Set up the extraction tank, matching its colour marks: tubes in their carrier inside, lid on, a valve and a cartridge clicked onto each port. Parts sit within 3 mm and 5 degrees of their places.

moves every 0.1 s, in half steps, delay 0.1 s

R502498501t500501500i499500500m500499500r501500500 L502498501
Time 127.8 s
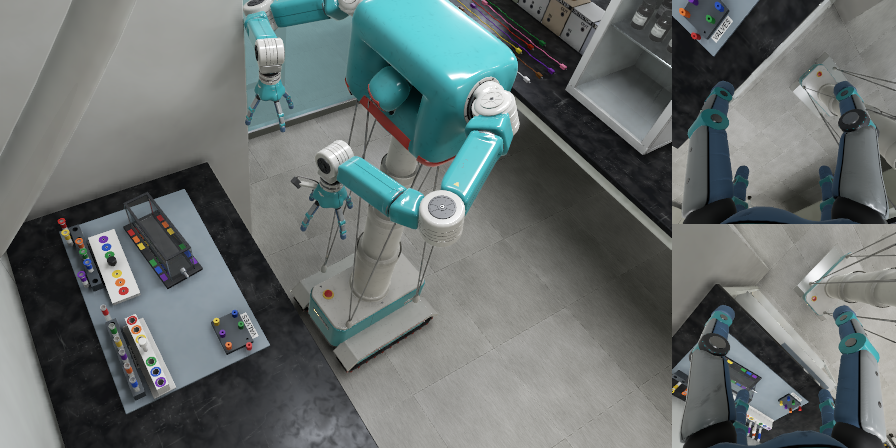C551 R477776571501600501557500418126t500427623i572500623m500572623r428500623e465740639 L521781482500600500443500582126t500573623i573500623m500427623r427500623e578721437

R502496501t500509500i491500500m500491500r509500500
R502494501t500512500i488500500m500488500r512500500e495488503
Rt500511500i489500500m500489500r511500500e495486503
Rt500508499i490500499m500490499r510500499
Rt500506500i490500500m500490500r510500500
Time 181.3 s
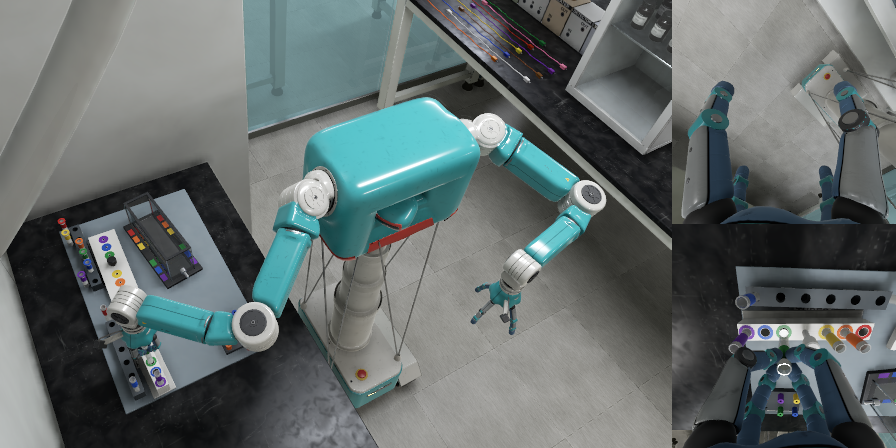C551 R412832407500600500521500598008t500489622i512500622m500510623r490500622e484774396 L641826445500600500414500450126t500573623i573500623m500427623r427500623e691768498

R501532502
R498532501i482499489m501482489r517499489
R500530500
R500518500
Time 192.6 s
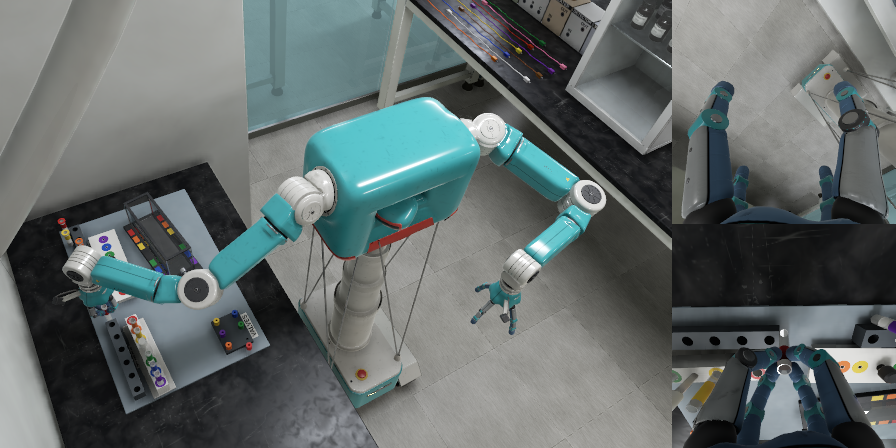C551 R376840439500600500525500597012t500487623i513500624m500513624r488500624e448789427 L641826445500600500414500450126t500573623i573500623m500427623r427500623e691768498

R509434500t500515493i480500489m500479489r517500489
R524426498500498500500t500516491i479500487m500477486r519500487
R555440492500496500500
R581466488500494500500
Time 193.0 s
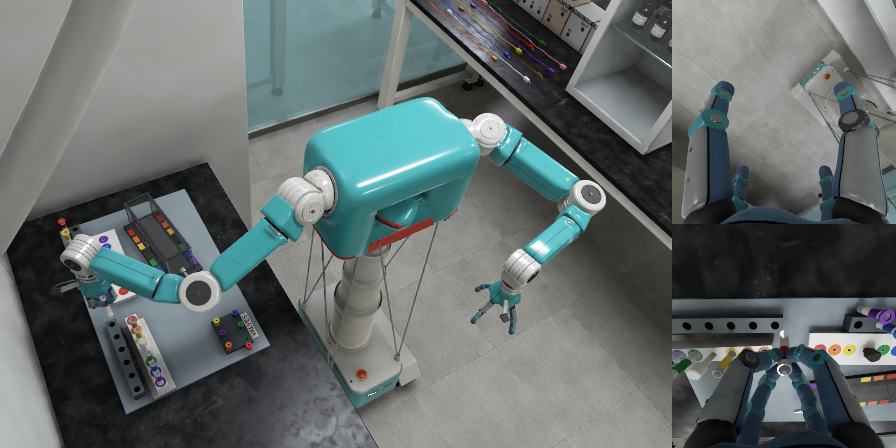C551 R380827438499600500524500597008t500490623i511500623m500511624r490500623e449786423 L641826445500600500414500450126t500573623i573500623m500427623r427500623e691768498

R570496490499494498500t500513493i481500489m500480488r516500491e556512457
R543514494t500515491i480500487m500478486r517500489
R518514499t500513493i482500490m500480489r514500492
R505506501t500511494i485500492m500483491r512500494
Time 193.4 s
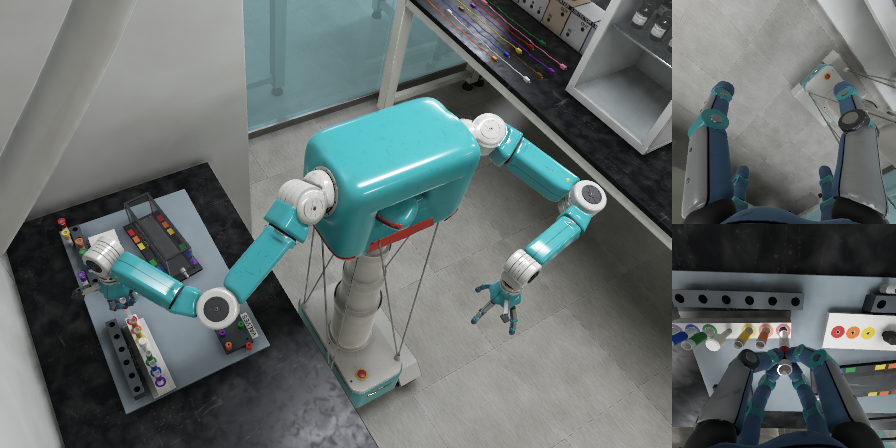C551 R393827436500600500521500598008t500490623i511500623m500511624r489500622e461789414 L641826445500600500414500450126t500573623i573500623m500427623r427500623e691768498

hold
Rm500483490
Rr512500493
hold
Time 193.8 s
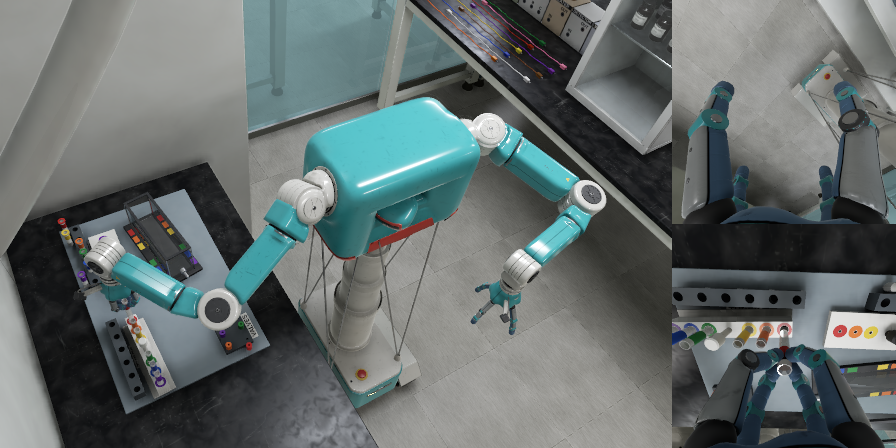C551 R393827436500600500521500598008t500490623i511500623m500512624r489500623e461789414 L641826445500600500414500450126t500573623i573500623m500427623r427500623e691768498

R498498501
R497498502
hold
hold
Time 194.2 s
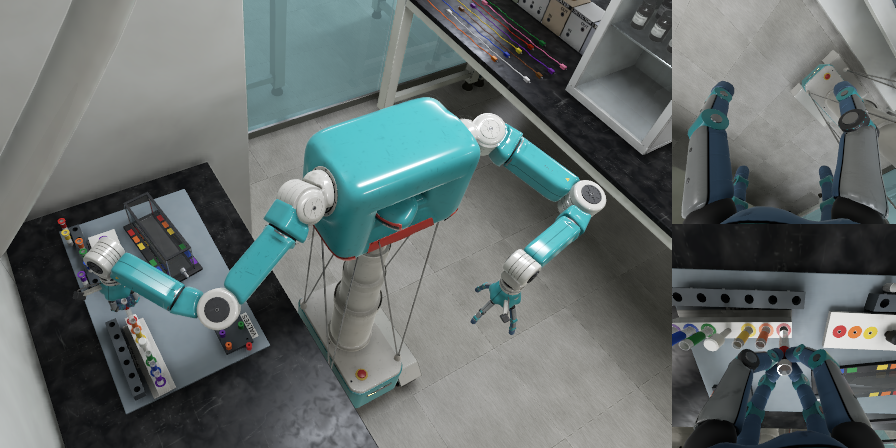C551 R393827437500600500521500598008t500490623i511500623m500511624r489500623e460789415 L641826445500600500414500450126t500573623i573500623m500427623r427500623e691768498

hold
R502508499
R502518499
R500522500m499482490r511501494
R500520500
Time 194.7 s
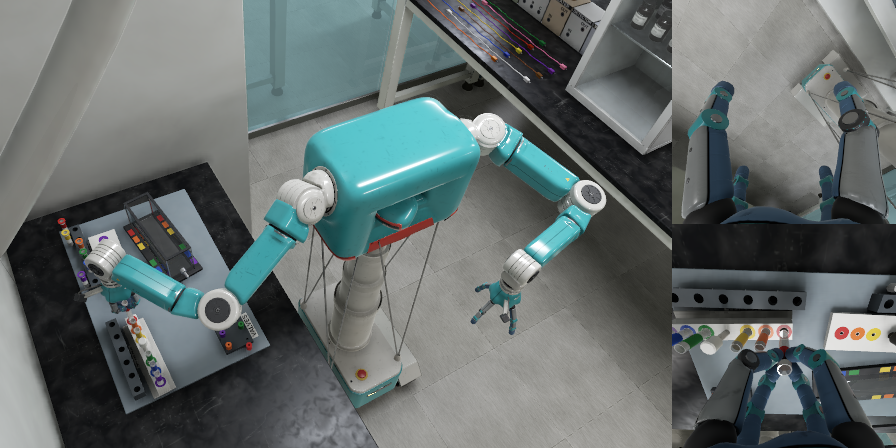C551 R393830436500600500521500598008t500490623i511500623m500511624r489500623e461790415 L641826445500600500414500450126t500573623i573500623m500427623r427500623e691768498

R500526500
R500532500
R500532500
R501528502501500502500
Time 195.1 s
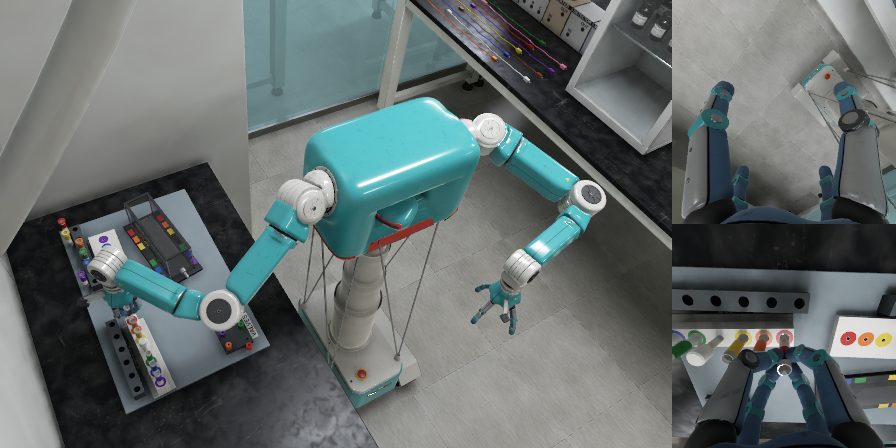C551 R393836436500600500521500598008t500490623i511500623m500511624r489500623e462792415 L641826445500600500414500450126t500573623i573500623m500427623r427500623e691768498

R501518502
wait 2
Rt500512493i486501492m499482489r510501495
Rt500509495i489501494m499486492r508501496
Rt500503499i496500499m500495498r503500499
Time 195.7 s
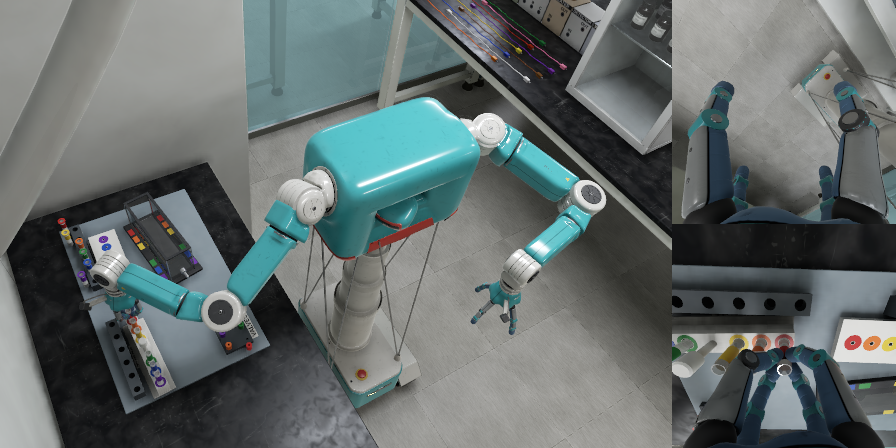C551 R393840436500600501521500598008t500490623i511500623m500511624r489500623e463794416 L641826445500600500414500450126t500573623i573500623m500427623r427500623e691768498

Rt500499500i501500500m500501500r499500500
Rt500498500i502500500m500502500r498500500
Rt500497499i503500499m500503499r497500499
Rt500496499i504500499m500504499r496500499
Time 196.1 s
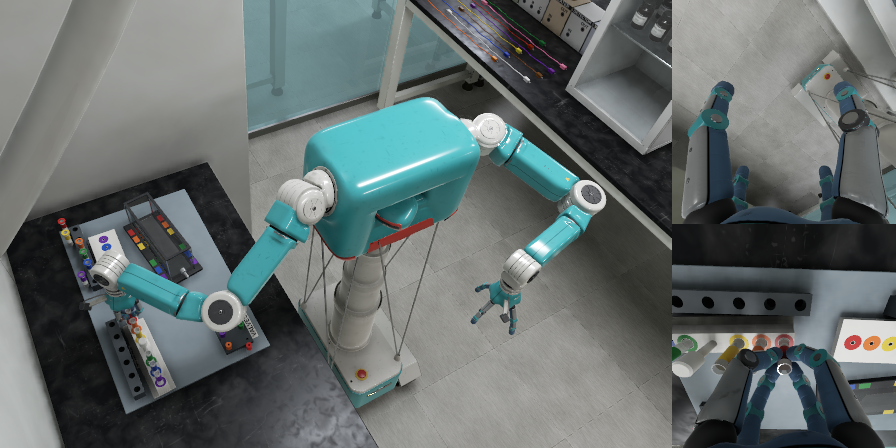C551 R393840436500600501521500598012t500488624i513500624m500513624r487500623e463794416 L641826445500600500414500450126t500573623i573500623m500427623r427500623e691768498

Rt500495500i505500500m500505500r495500500
Ri503500500m500503500r497500501
Rt500496500i503500500m500503500r496500501
Ri502500500
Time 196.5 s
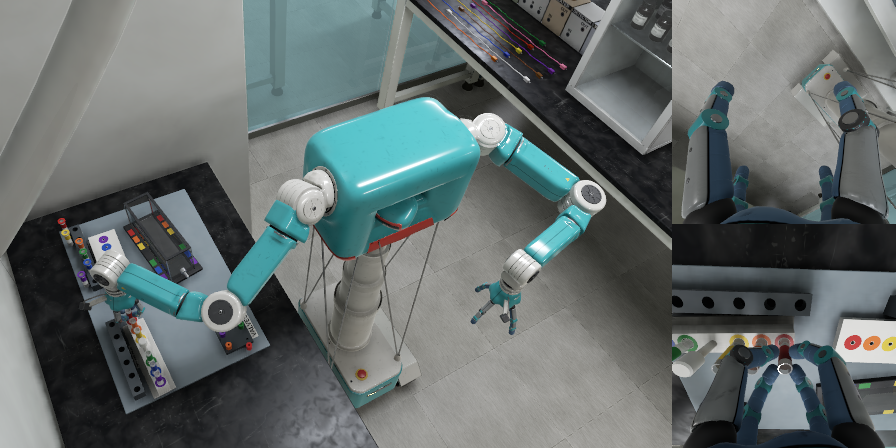C551 R393840436500600501521500598023t500481623i518500623m500518623r482500623e463794416 L641826445500600500414500450126t500573623i573500623m500427623r427500623e691768498

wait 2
R500494500t500496500i504500500m500504500r496500500
R500474500i505500500m500505500r495500500
R502454496t500496500r496500500
R518446471
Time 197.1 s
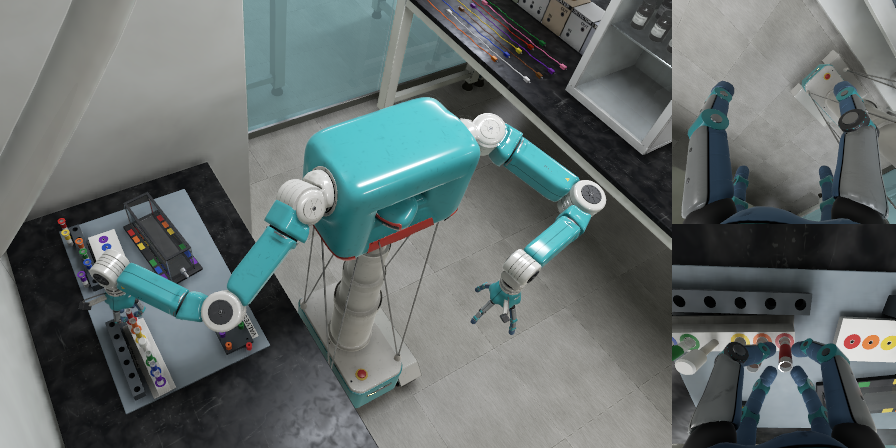C551 R393836436500600501521500598031t500478623i522500623m500522623r478500623e463792415 L641826445500600500414500450126t500573623i573500623m500427623r427500623e691768498

R538450442e536468454
R551468420e555464443
R553488415
R543508434
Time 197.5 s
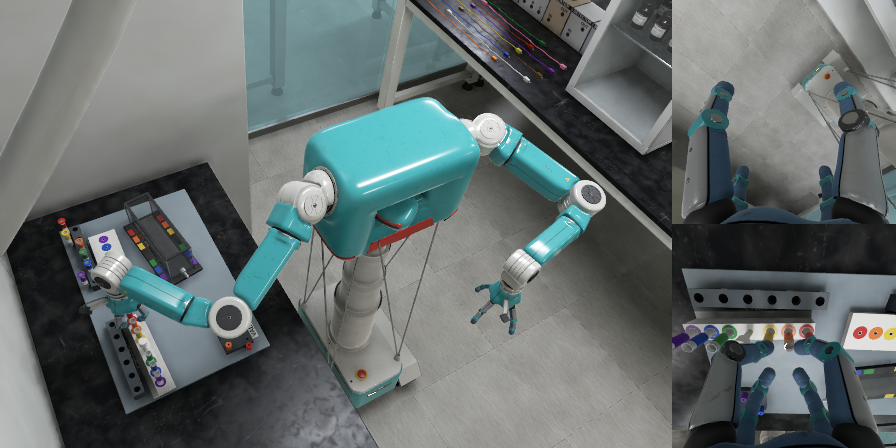C551 R402828423500600501521500598034t500476623i524500623m500524623r477500623e473786404 L641826445500600500414500450126t500573623i573500623m500427623r427500623e691768498

R526520460
R511516482
hold
hold
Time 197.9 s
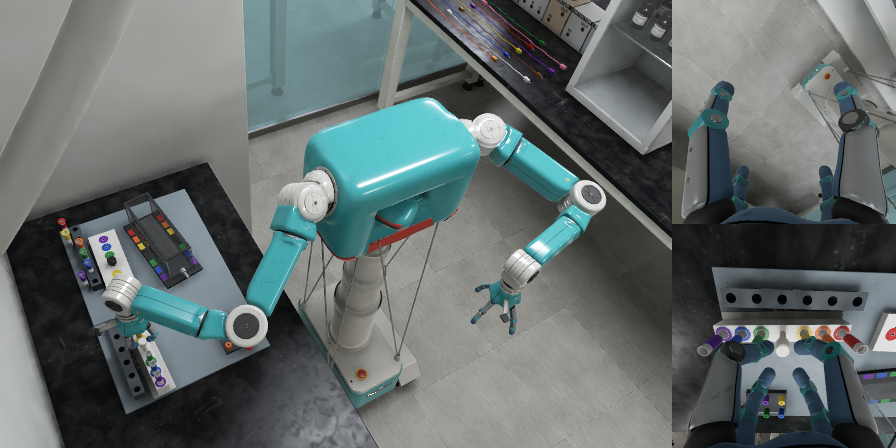C551 R407832415500600501521499598034t500476623i524500623m500524623r477500623e478786403 L641826445500600500414500450126t500573623i573500623m500427623r427500623e691768498

hold
hold
R500498500 B499500501
R501498497 B497500501
R501498495 L499498503 B496500502
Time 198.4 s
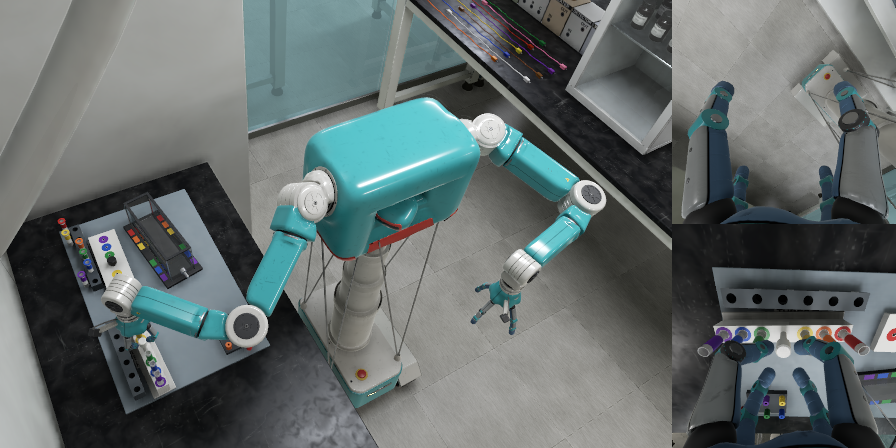C551 R407832415500600501522499598034t500476623i524500623m500524623r477500623e478786403 L641826445500600500414500450126t500573623i573500623m500427623r427500623e691768498

R503498494 L500498504 B495500503
R507498492 L502498503 B493500504
R509498488 L503498505500498500500 B492500506
R507498489 L501496506 B491500507
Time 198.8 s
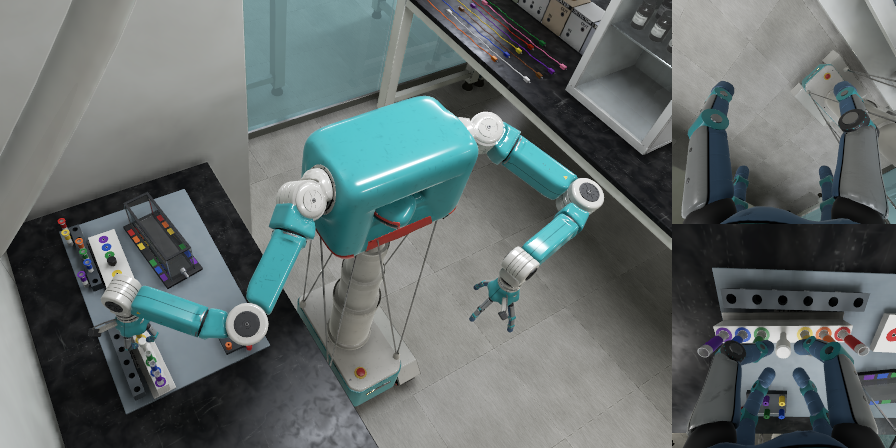C551 R407832415500600501521499598034t500476623i524500623m500524623r477500623e479786404 L641826448500600500414500449126t500573623i573500623m500427623r427500623e690768502

R506498490 L500496504 B490500507
R506498490 B488500506
R506498490499502498500 L500498504 B487501506
R507498492 B487501507
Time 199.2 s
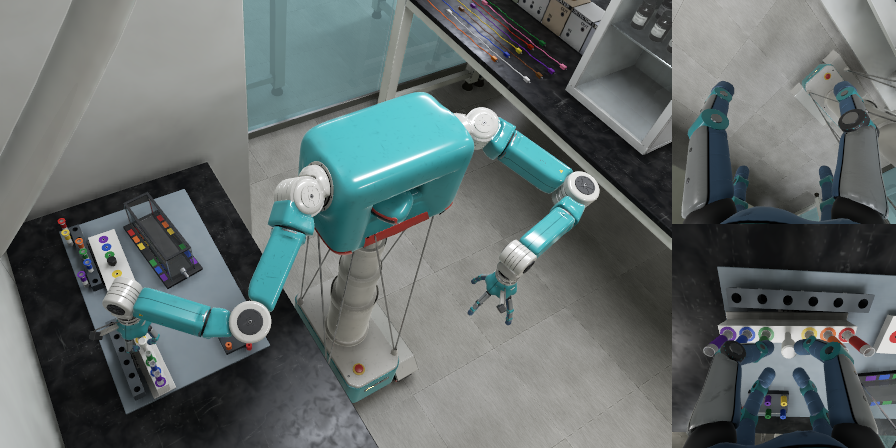C551 R407832413500600501520499598034t500476623i524500623m500524623r477500623e479786406 L640826453500600500415500447126t500573623i573500623m500427623r427500623e688768507

R508496489498502501500 B486501509
R511498483 L502498504500498500500 B485501510
R509498484500502500500 L501496506 B484501511
R510498485 L501496506 B484501511
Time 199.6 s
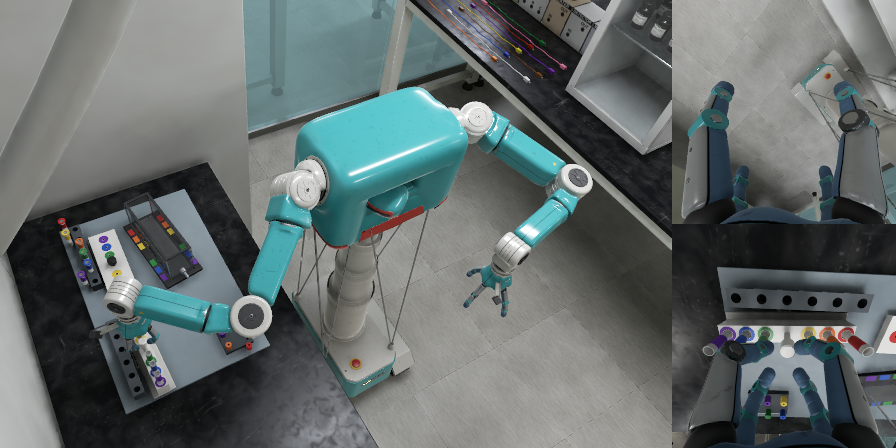C551 R407832414500600500520500598034t500476623i524500623m500524623r477500623e480785410 L637826460500600500416500446126t500573623i573500623m500427623r427500623e684768516

R510498485500502500500 L502496504 B484501512
R511498483500502500500 L502498504 B483501513
R511498483500502500500 L503498505 B483502514
R510498484500502500500 L501496506500498500500 B483502515
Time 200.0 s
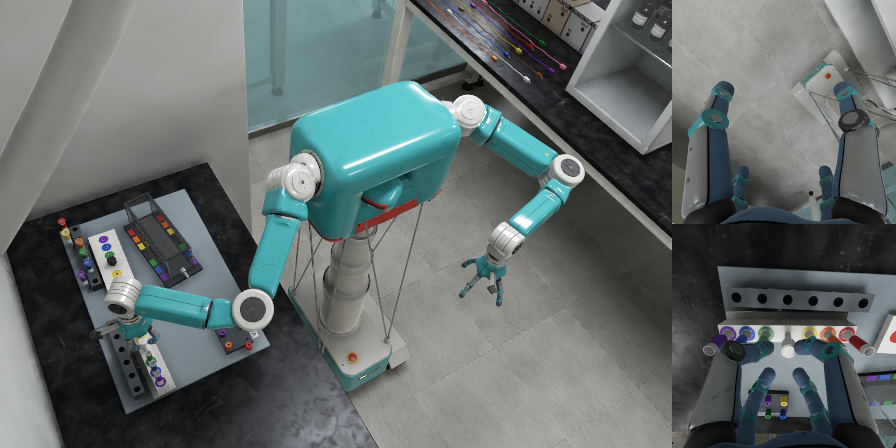C551 R408832414500600500520500598034t500476623i524500623m500524623r477500623e480784412 L635826467500600500417500444126t500573623i573500623m500427623r427500623e682768522

R512498483500502500500 L502496504 B483502517
R512498483500502500500 L502498504 B483502518
R512498483 L501498506 B483502518
R510496484500502500500 B484502518
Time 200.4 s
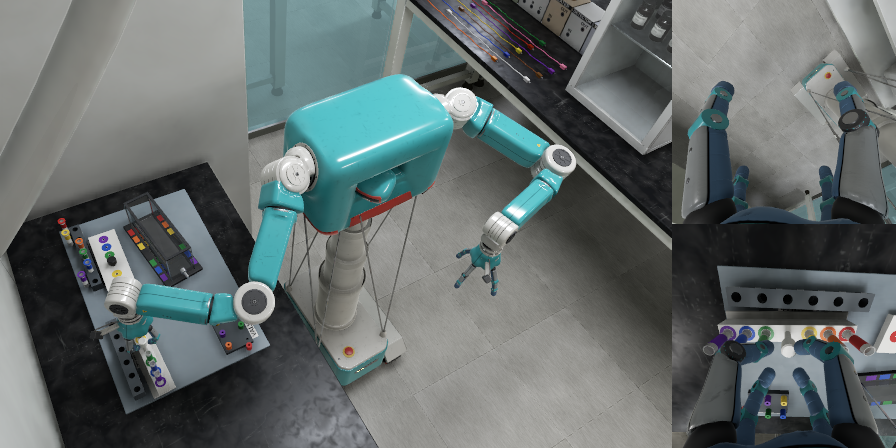C551 R408832414500600500520500598034t500476623i524500623m500524623r477500623e480783418 L632826476500600500418500442126t500573623i573500623m500427623r427500623e677768533

R509496487 B485502519
R507498488500502500500 L501498502 B485502518
R505498491500504500500 B485503517
R502498495 L498496501 B487503517
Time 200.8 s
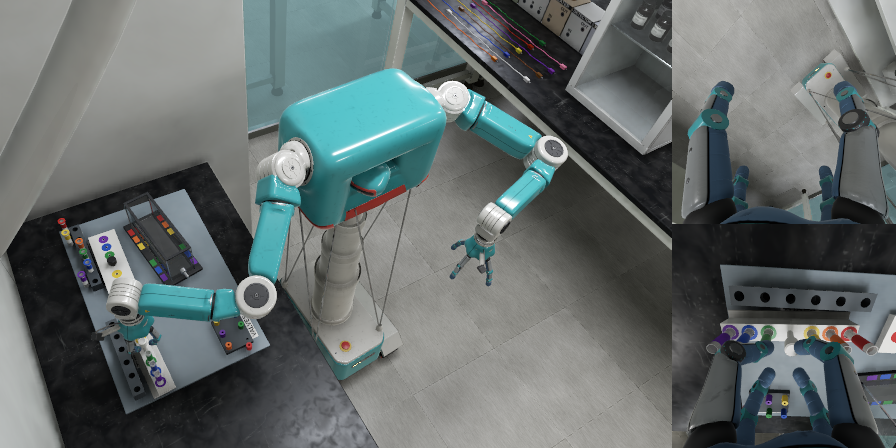C551 R408832413500600501519500598034t500476623i524500623m500524623r477500623e480782421 L629826483500600500420500441126t500573623i573500623m500427623r427500623e673768542

R504498494 B488503517
R505498491500502500500 B489503515
L497498499 B490503514
R498498501499504498500 B491504513
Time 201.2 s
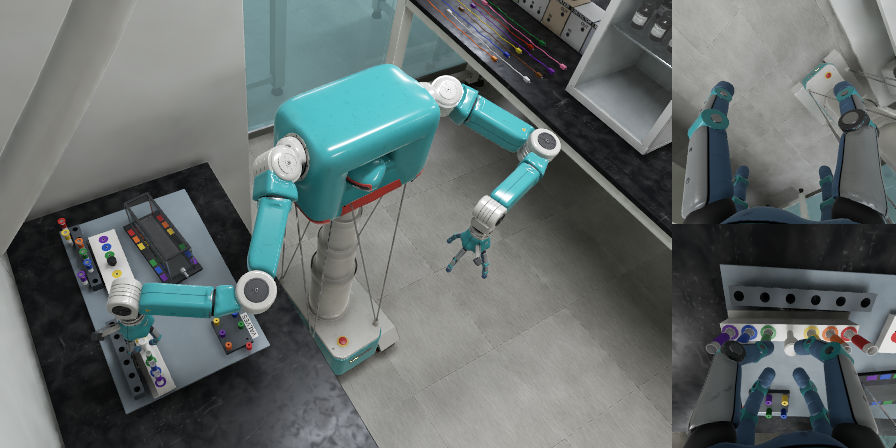C551 R409832413500600501519500598034t500476623i524500623m500524623r477500623e480782423 L627826489500600500421500439126t500573623i573500623m500427623r427500623e670768548

R498498501 L497498499 B492504511
R498498501500502500500 L499498498 B493504511
L499498498500502500500 B495504509
R497498503 L497496499 B497504508
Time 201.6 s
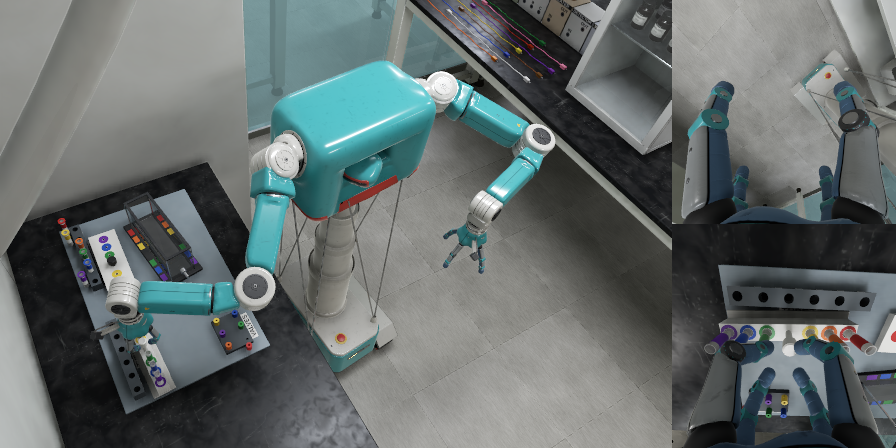C551 R408832413500600500520500598034t500476623i524500623m500524623r477500623e480782425 L626826492500600500421500438126t500573623i573500623m500427623r427500623e668768551

R494498507500502500500 L497496497 B498505506
R490498508 L496498495500502500500
R491498510500502500500 L497498497 B499505501
L497498497500502500500 B498505499
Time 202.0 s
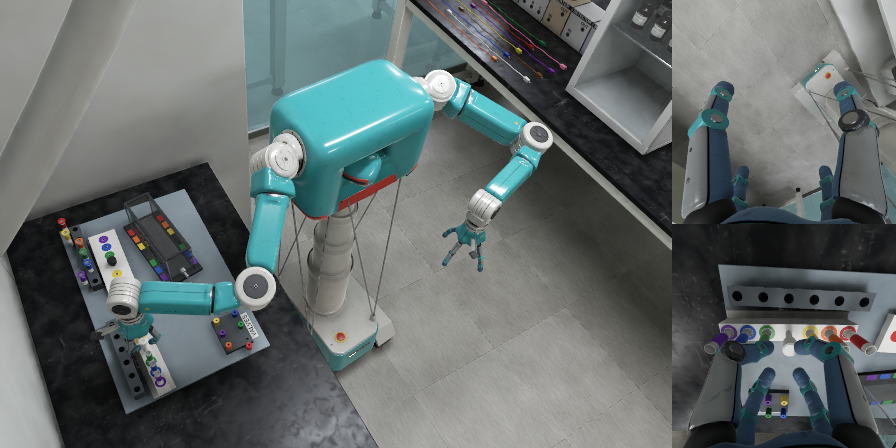C551 R408832413500600500520500598034t500476623i524500623m500524623r477500623e480782425 L625826493500600500421500438126t500573623i573500623m500427623r427500623e667768552

R500496500 L496496495 B497505497
R506496493 L496496495500502500500 B495505495
R510498487 L495498493 B494505492
R513498484 L493498499499502498500 B492505493
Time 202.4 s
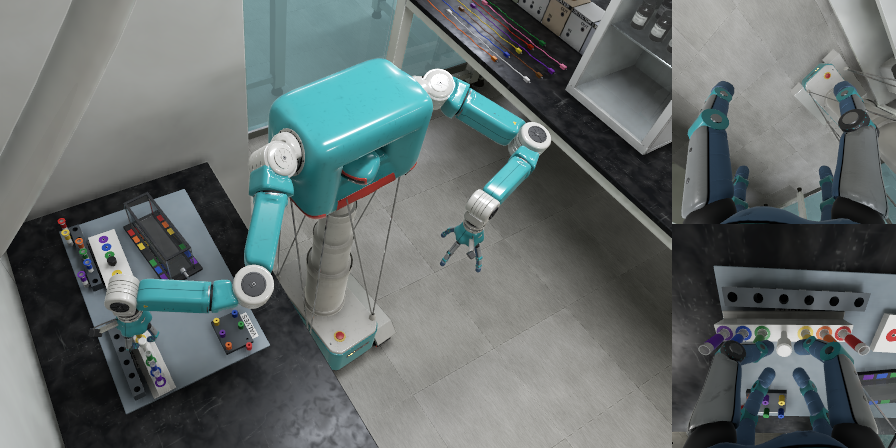C551 R407832415500600501521499598034t500476623i524500623m500524623r477500623e478782426 L623826492500600500420500440126t500573623i573500623m500427623r427500623e665768551

R520498476 L496496500 B491505493
R526498469498498501500 L497496499 B489504493
R529498463498496501500 B488504492
R531496462500496500500 L496496500 B487503492
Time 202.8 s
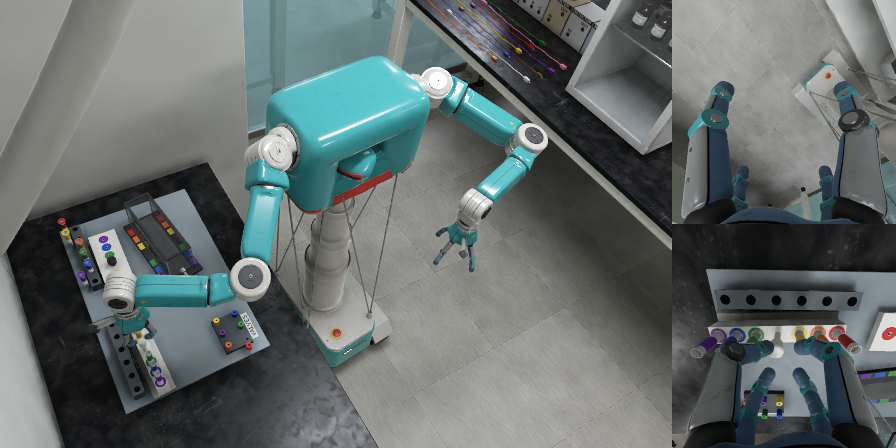C551 R405832417500600500523500597034t500476623i524500623m500524623r477500623e476781431 L619826493501600500418500443126t500573623i573500623m500427623r427500623e663768550

R534496460500496500500 B486503492
R535498457499494498500 L496498500 B485502490
R535498457 L496498500 B485502490
R537496453500496500500 L495498498500502500500 B484501490
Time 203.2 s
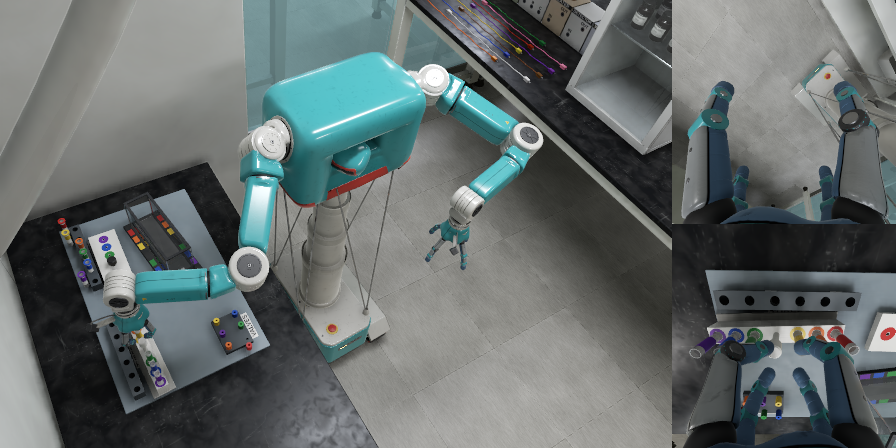C551 R404832417500600500523500597034t500476623i524500623m500524623r477500623e474779437 L613826495501600500416500446126t500573623i573500623m500427623r427500623e659768551

R539496453500496500500 L496496497 B484501489
R537498454500494500500 L496496500 B483500488
R535498455 L495496498 B483500487
R537498455498496501500 L495498498 B484499487
